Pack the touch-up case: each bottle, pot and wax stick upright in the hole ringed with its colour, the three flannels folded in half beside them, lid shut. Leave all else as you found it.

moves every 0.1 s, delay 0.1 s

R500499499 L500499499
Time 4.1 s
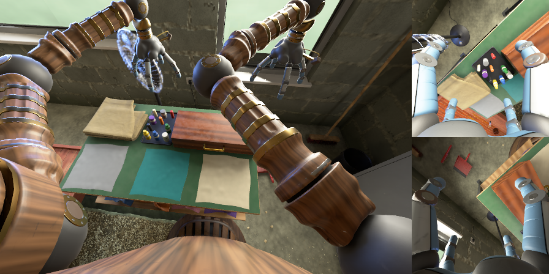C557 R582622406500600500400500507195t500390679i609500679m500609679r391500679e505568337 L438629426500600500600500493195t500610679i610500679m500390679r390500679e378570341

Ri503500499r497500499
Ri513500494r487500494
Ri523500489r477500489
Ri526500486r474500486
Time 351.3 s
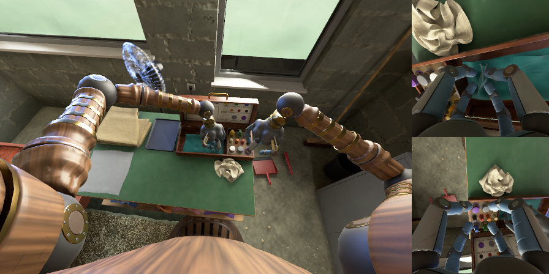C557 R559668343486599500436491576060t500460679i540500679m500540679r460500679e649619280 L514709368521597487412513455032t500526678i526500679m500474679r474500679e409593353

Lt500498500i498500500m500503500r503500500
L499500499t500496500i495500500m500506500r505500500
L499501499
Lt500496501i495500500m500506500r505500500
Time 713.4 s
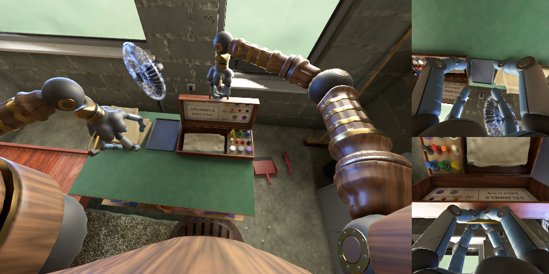C557 R518657417500600501435499576001t500488674i509499672m502509672r492499673e594584345 L422640338515598516425521437090t500555679i555500679m500446679r445500679e330576262

R499491489503500500500t500490505i507501506m498508506r492502506
R499491487503500500500t500499501i499501500m498499500r501502500
R499491486504499500500t500508495i487501491m499487491r514501491
R499494484504500499500t500517489i477501482m500476482r525500481
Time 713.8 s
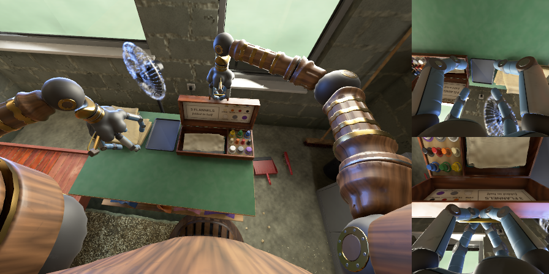C557 R518655413500600506435496576008t500484676i512499675m500512675r488500676e599583344 L422640338515598516425521437090t500555679i555500679m500446679r445500679e330576262

R499493484504500499500t500514491i479501485m500479485r522500484
R500492486504500500500r520501486
R500492488503500500500t500513493m498481487
R500493492t500513492i480501486m498480486r520501486
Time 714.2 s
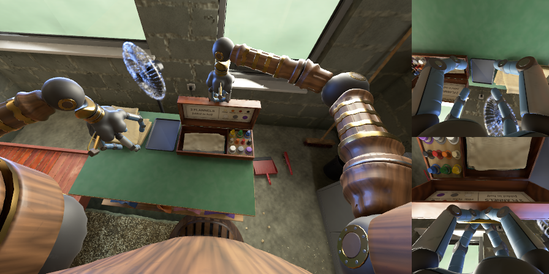C557 R517654407501599512435491576001t500488674i509499673m502509673r492499673e604584342 L422640338515598516425521437090t500555679i555500679m500446679r445500679e330576262

R500494497
Rt500512492i481500487m498481487e499496501
Rt500511493i482500488m498482488r518501487
Ri483500488r518501488
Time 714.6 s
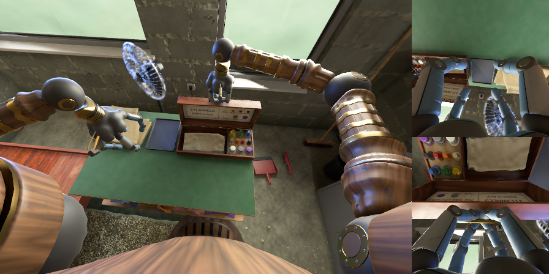C557 R517653406501599513435491575001t500488674i509500673m502509673r492499673e605583342 L422640338515598516425521437090t500555679i555500679m500446679r445500679e330576262

R500496498t500491505i508500506m498508506r492501506
R500499497t500497502i502500501m498502501r499501501
R500502496501500500500t500505497i491501495m499491495r509501494
R500502494t500513492i482501487m500482487r519500487
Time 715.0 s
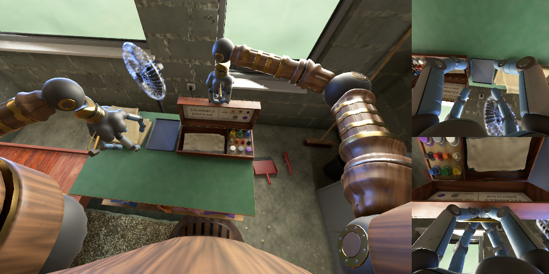C557 R517653406501599513435491575009t500484677i513499676m500513676r488500677e605583342 L422640338515598516425521437090t500555679i555500679m500446679r445500679e330576262

R500501492502500500500t500510494i485501490m500485490r516500489
R500499489503500500500t500508496i487500492m499487492r514501492
R499497485503500500500i488500493
R499498483504500500500r513501492e509499496
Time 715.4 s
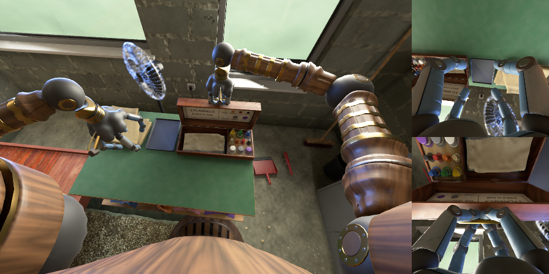C557 R517654403502599517435488575002t500488675i509500674m502509674r491499674e607584341 L422640338515598516425521437090t500555679i555500679m500446679r445500679e330576262

R499500482505500500500t500495503i506500503m498505503r495501503
R499501481505500500500t500499500i499500500m498498499r502501499
R499501479505500500500t500496502i505500503m498504502r496501502
R499502478505500499500t500503499i497500499m499496498r505500498
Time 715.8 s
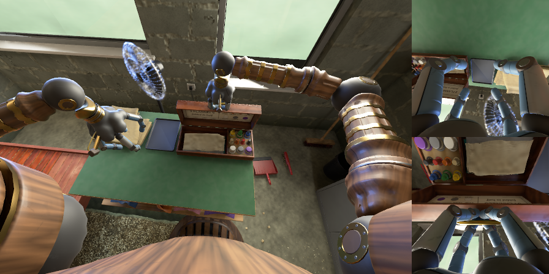C557 R516654395502597524435483574007t500485676i511500675m501512676r489500676e611585339 L422640338515598516425521437090t500555679i555500679m500446679r445500679e330576262

R499503478505500499500t500507497i491500495m499490494r510500494
R499502486504500500500t500507496i490500494r511500493
Rt500496502i506500503m500505503r494500503e501498500
Rt500497502i503501502m500503502r497500502
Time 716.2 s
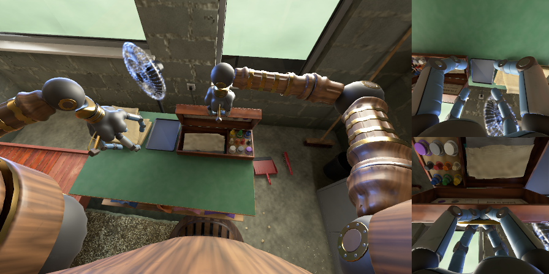C557 R516655389502595531435478573005t500487676i510499675m500511675r490500675e614587337 L422640338515598516425521437090t500555679i555500679m500446679r445500679e330576263

Rt500501500i499501500m500499500r501500500
Rm500496498r504500498
R500500497t500499502i503500502m500502502r496500502
R500500494501500500500t500498502m500503502
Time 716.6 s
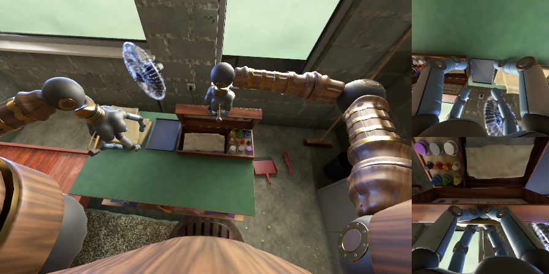C557 R516655389502595531435478573007t500486677i512500677m500513677r488500677e614586337 L422640338515598516425521437090t500555679i555500679m500446679r445500679e330576263

R501500491502500500500i504500502
R500501489503500500500
R499502488503500500500
R499502487503500500500
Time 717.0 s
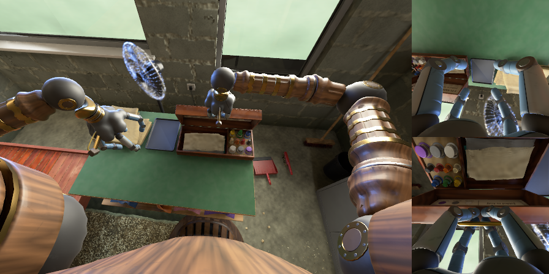C557 R516655385502594534435476572012t500484679i516500679m500516679r484500679e615587336 L422640338515598516425521437090t500555679i555500679m500446679r445500679e330576263

R499503486504500499500
R499504485504500499500
R499505484504500500500e501501499
R500506483505500500500e502502498
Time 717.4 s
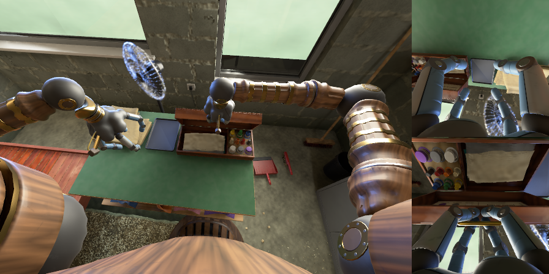C557 R515657380503592539435472570012t500484679i516500679m500516679r484500679e616589335 L422640338515598516425521437090t500555679i555500679m500446679r445500679e330576263

R500507482505500499500r500501500
R499508482505500499500
R499509482505500500500
R499510482506500500500
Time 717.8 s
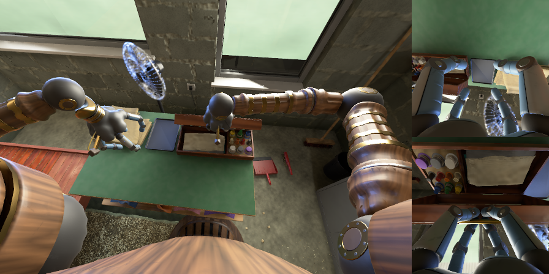C557 R515660373504588547434467568012t500484679i516500679m500516679r484500679e616591335 L422640338515598516425521437090t500555679i555500679m500446679r445500679e330576263

R499511482506500499500
R499512482506500499500
R499513482506500500500m499501500e495509500
R499514483506500500500r498500501
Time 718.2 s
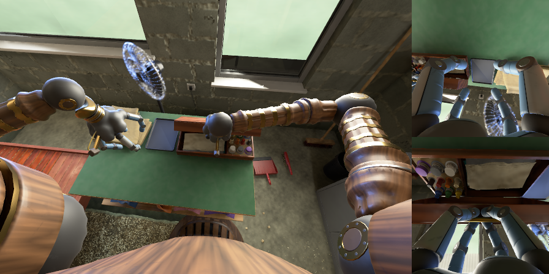C557 R514665365504584555434461564012t500484679i516500679m500515679r485500679e615596334 L422640338515598516425521437090t500555679i555500679m500446679r445500679e330576263

R499515484506500499500
R499515484506500499500
R499516485506500499500m500501501
R500517485505500499500t500501499
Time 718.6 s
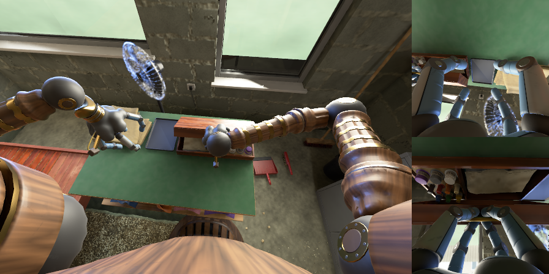C557 R514671358505578563434455560013t500483679i516500679m500516678r485500678e612601334 L422640338515598516425521437090t500555679i555500679m500446679r445500679e330576263

R500517486505500500500r497500501
R500517488506500500500e490510500
R500516489506500499500
R500516490505500499500t500502499m500502501
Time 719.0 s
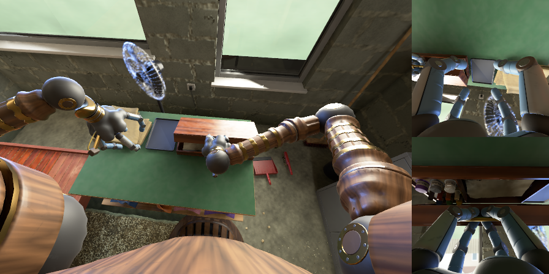C557 R513679353505572569433451556013t500483679i516500679m500516679r484500678e608607334 L422640338515598516425521437090t500555679i555500679m500446679r445500679e330576263

R500517490505500500500
R500516491505500500500
R500515492504500499500
R500514493504500499500t500502499
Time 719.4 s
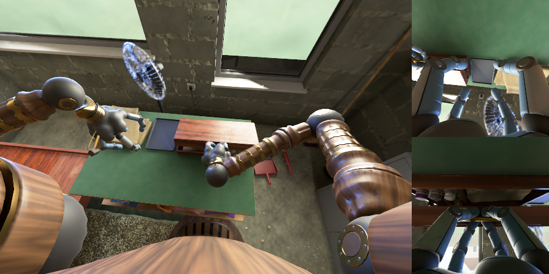C557 R513686349505566575433447552013t500483679i516500679m500516679r484500679e603612333 L422640338515598516425521437090t500555679i555500679m500446679r445500679e330576263

R500513494504500500500e491507500
R500512495504500500500r498499502
R500511496503500500500
R500510496502500500500
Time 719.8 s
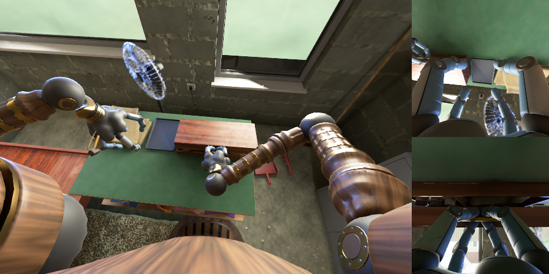C557 R513692347506561579433444548014t500483679i516500679m500517679r483500679e599617332 L422640338515598516425521437090t500555679i555500679m500446679r445500679e330576263

R500508497502500499500t500503499
R500507498502500499500r498500501
R500504498m500501500
Rm501500500
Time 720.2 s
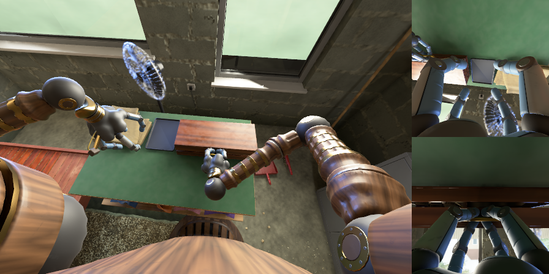C557 R513696346506559581432443547013t500484679i516500679m500517679r483499679e597620331 L422640338515598516425521437090t500555679i555500679m500446679r445500679e330576263

Rm500499500r499501500
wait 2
R501500499501500500500
R501502498r499501500
R500503498501500500500t500501499
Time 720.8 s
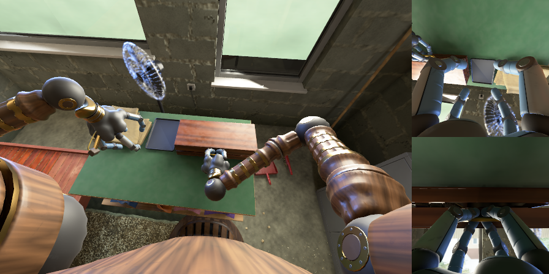C557 R513696346506558581432443546012t500485679i516500679m500516679r483500679e597620331 L422640338515598516425521437090t500555679i555500679m500446679r445500679e330576263

R500503498501500500500r500501500
R500503498502500500500r501500500
R501504498
R501503498
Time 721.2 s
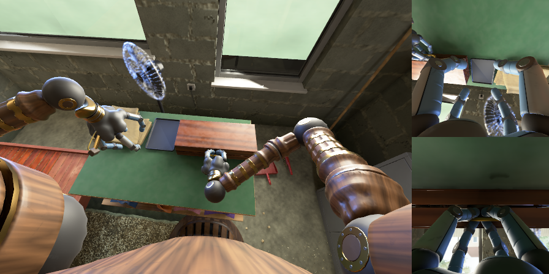C557 R513698346506556582432442545012t500484679i516500679m500516679r483500679e596621331 L422640338515598516425521437090t500555679i555500679m500446679r445500679e330576263

R500503498501500500500
R500503498
R501502498501500500500
R501502498
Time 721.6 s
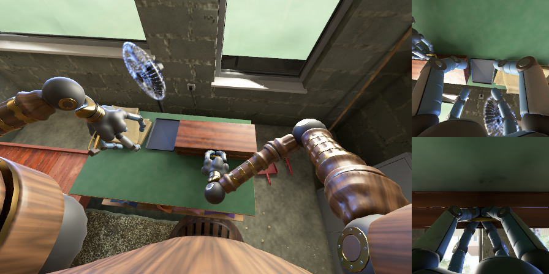C557 R513699345506555583432441544012t500484679i516500679m500516679r484500679e595623330 L422640338515598516425521437090t500555679i555500679m500446679r445500679e330576263

R500502498501500500500
R500502498
hold
R501501499t500499501
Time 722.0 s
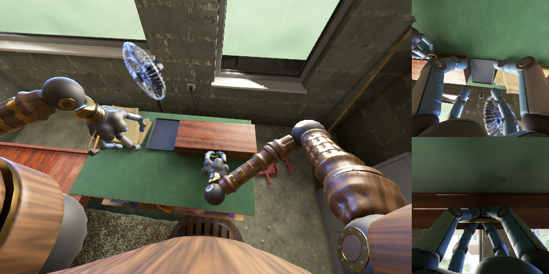C557 R513700345506554584432441544011t500485678i516500679m500516679r484500679e594624330 L422640338515598516425521437090t500555679i555500679m500446679r445500679e330576263

hold
hold
R500498497t500499500i501500500m500501500r499500500
R500497496t500493500i506500500m500507500r494500500
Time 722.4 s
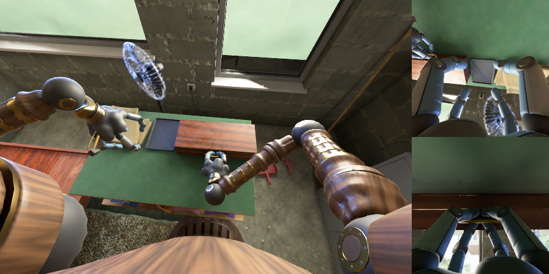C557 R513700345506555584432441544012t500484679i516500679m500516679r484500679e594624330 L422640338515598516425521437090t500555679i555500679m500446679r445500679e330576263

R500496495t500488500i512500500m500512500r488500500e496499502
R500496495t500489500m500511500
Ri508500500m500508500r492500500
R501499497
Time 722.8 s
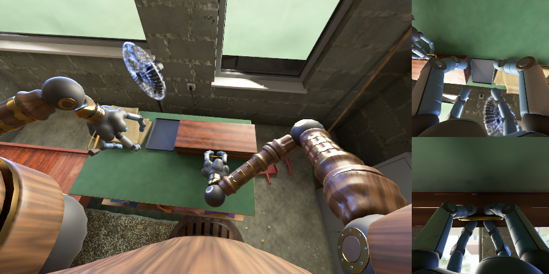C557 R513699343506555584432441544034t500473679i526500679m500526679r474500679e594623330 L422640338515598516425521437090t500555679i555500679m500446679r445500679e330576263

R500496491
R499492486t500499500i502500500m500502500r498500500
R499490486m500501500
R500488489498500500500t500497500i503500500m500503500r497500500
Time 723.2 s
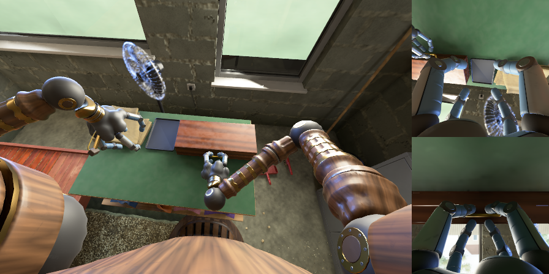C557 R512697339506555583432441544038t500471679i529500679m500529679r471500679e593624330 L422640338515598516425521437090t500555679i555500679m500446679r445500679e330576263

R501486494494500500500t500497500i503500500r497500500
R501484499490500501500
R502482502488500502500t500496500i504500500m500504500r496500500e520483502
R503480502488499502500t500497500i503500500m500503500e522480502
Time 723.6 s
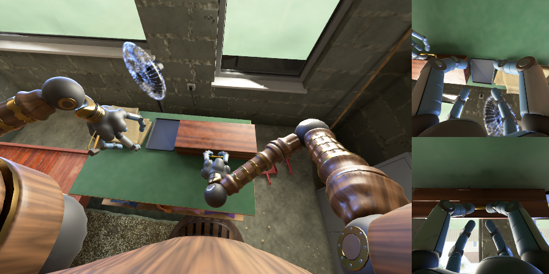C557 R512690338505564577433445550044t500468679i532500679m500532679r468500679e597622330 L422640339515598516425521437090t500555679i555500679m500446679r445500679e330576263

R503478502487499502500t500494500i506500500m500506500r494500500e524481500
R503477503486499502500t500498500i503500500m500503500r497500500
R504477504485499502500t500494500i507500500m500507500r493500500
R505477504485499502500t500498500i503500500m500503500r497500500
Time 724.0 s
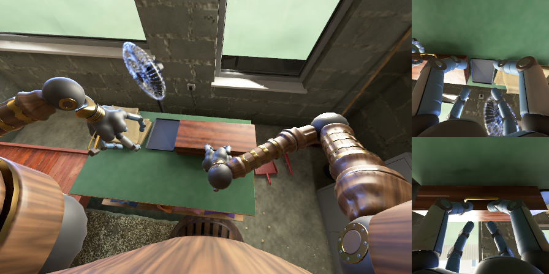C557 R513682338502579562434455560054t500463679i537500679m500537679r463500679e607614330 L422640338515598516425521437090t500555679i555500679m500446679r445500679e330576263

R505477504485499502500t500493500i507500500m500508500r493500500
R505479504486499502500t500498500i502500500m500503500r498500500
R507480504490499502500t500493500i507500500m500507500r493500500e518484496
R510480504493500502500t500498500i503500500m500502500r497500500
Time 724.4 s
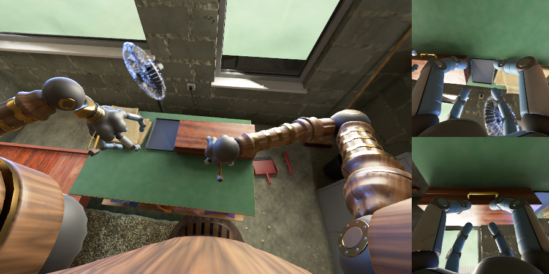C557 R515672340499590543434467567065t500458679i542500679m500543679r458500679e617607327 L422640338515598516425521437090t500555679i555500679m500446679r445500679e330576263

R513480503494500502500t500493500i508500500m500507500r492500500
R516481503495500502500t500498500i502500500m500502500r497500500
R520482504495500502500t500493500i507500500m500507500r493500500
R523483504495500502500t500498500i502500500m500503500r498500500
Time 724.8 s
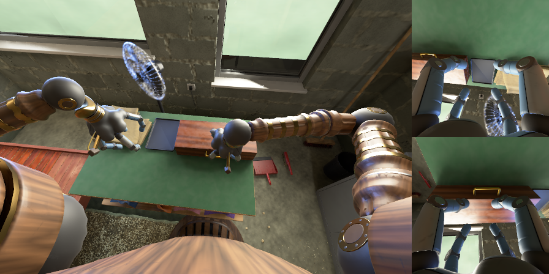C557 R521664341496594535435471570076t500452679i548500679m500548679r452500679e626601324 L422640338515598516425521437090t500555679i555500679m500446679r445500679e330576263

R525483504494499502500t500493500i507500500m500508500r493500500e530482480
R527483504494499502500t500498500i502500500m500502500r498500500e529481478
R529484504495500502500t500493500i507500500m500507500r493500500e529483475
R530485504495500502500t500498500i502500500m500502500r498500500
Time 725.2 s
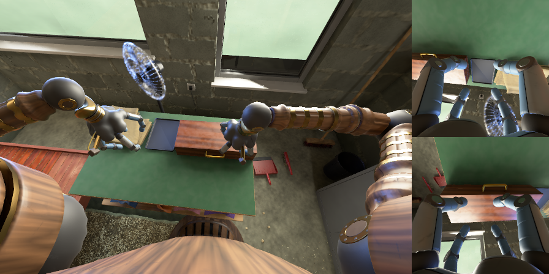C557 R533656343493596526435475572088t500446679i553500679m500554679r446500679e639594315 L422640338515598516425521437090t500555679i555500679m500446679r445500679e330576263

R531486504495500501500t500493500i507500500m500507500r493500500
R532486504495500501500t500498500i502500500m500502500r498500500
R532487504495500501500t500493500i507500500m500507500r493500500
R532489503495500501500t500498500i503500500m500502500r498500500
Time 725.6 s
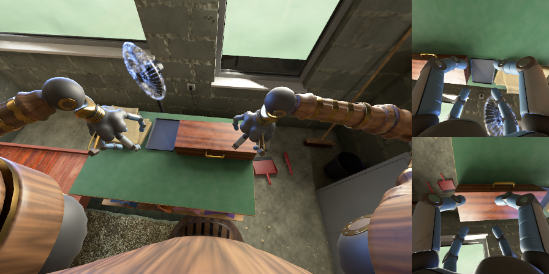C557 R547650345490598519435479573098t500441679i558500679m500559679r441500679e651588302 L421640338515598516425521437090t500555679i555500679m500446679r445500679e329576263

R531490503496499501500t500493500i508500500m500507500r493500500
R530490503496500501500t500498500i503500500m500502500r497500500e516489475
R528491503496500501500t500494500i506500500m500507500r493500500e513490478
R527492503496500501500t500498500i502500500m500503500r497500500e511492480
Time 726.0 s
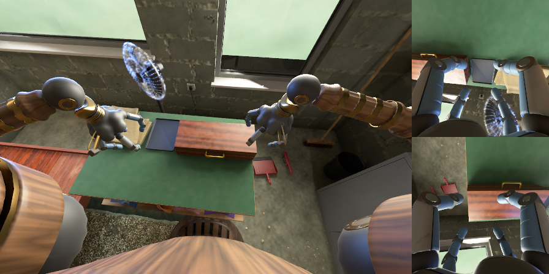C557 R561646346488599512435483574109t500435679i564500679m500564679r436500679e659583290 L421640338515598516425521437090t500555679i555500679m500446679r445500679e329576263

R524493502497500501500t500495500i505500500m500505500r495500500e509494482
R520494502498500501500
R511497501m500503500
R504499500
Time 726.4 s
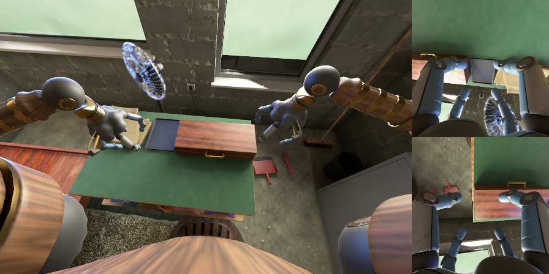C557 R570643348486599508435484575118t500431679i569500679m500568679r431500679e664581281 L421640338515598516425521437090t500555679i555500679m500446679r445500679e329576263

hold
hold
hold
hold
R498500499
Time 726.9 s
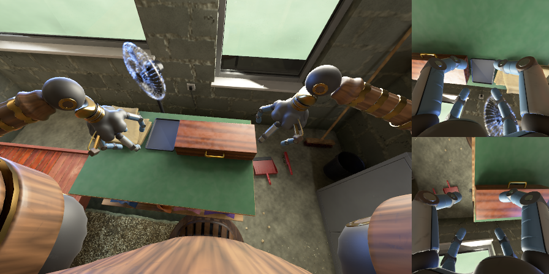C557 R571643348486599508435485575119t500430679i569500679m500569679r431500679e664581280 L421640338515598516425521437090t500555679i555500679m500446679r445500679e329576263

hold
hold
hold
hold
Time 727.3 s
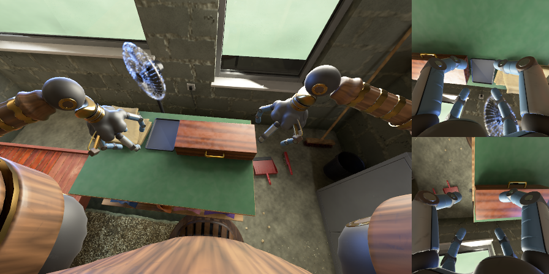C557 R571643348486599508435485575119t500430679i569500679m500569679r431500679e664581281 L421640338515598516425521437090t500555679i555500679m500446679r445500679e329576263

hold
hold
hold
hold
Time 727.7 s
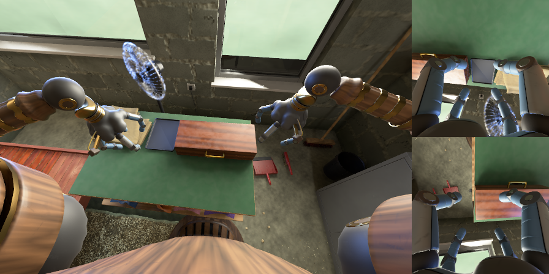C557 R571643348486599508435485575119t500430679i569500679m500569679r431500679e664581281 L421640338515598516425521437090t500555679i555500679m500446679r445500679e329576263

hold
hold
hold
hold
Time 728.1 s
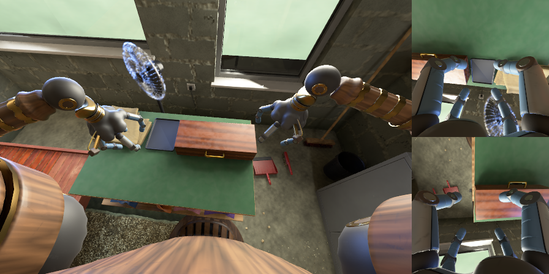C557 R571643348486599508435485575119t500430679i569500679m500569679r431500679e664581281 L421640338515598516425521437090t500555679i555500679m500446679r445500679e329576263

done
